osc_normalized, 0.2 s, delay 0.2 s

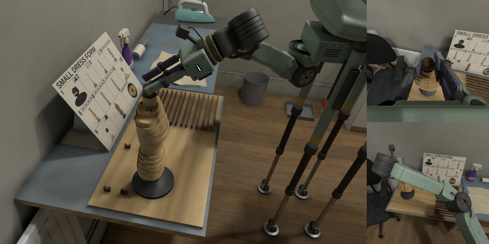R 746 504 390, 82 12 -55, 14 -99 -1, 29. Base. Camera 643 1059 756, 3 -76 -65, -100 -8 4

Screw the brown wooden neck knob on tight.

[-0.003, -0.004, 0.005, 0.001, 0.001, -0.101, 0.57, 0.000, 0.000, 0.000]
